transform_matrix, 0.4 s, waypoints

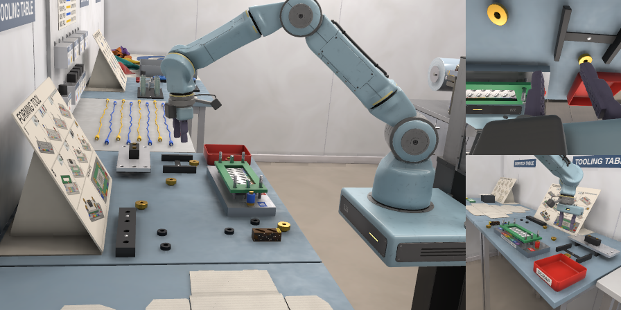R 613 -176 111, -8 -2 -100, 28 -96 0, 42. Base. Camera 748 1255 480, -18 -94 -27, -98 17 7
matrix: 0.955 0.285 -0.084 0.613 0.284 -0.959 -0.023 -0.176 -0.088 -0.002 -0.996 0.111; gripper: 0.042
base: 0.000 0.000 0.000

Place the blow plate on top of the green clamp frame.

matrix: 0.504 0.862 -0.060 0.676 0.856 -0.507 -0.100 -0.230 -0.117 -0.001 -0.993 0.110
